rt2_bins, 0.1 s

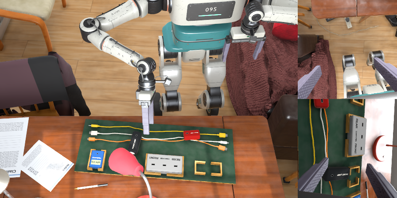R 552 -307 884, 58 -2 -82, 79 -25 56, 92. L 300 120 986, 0 0 -100, 0 -100 0, 128. Base. Camera 1251 -366 2113, -56 5 -83, 9 100 0

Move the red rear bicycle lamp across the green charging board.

0 125 142 129 144 127 108 72 128 128 128 128 128 128 0 128 128 128
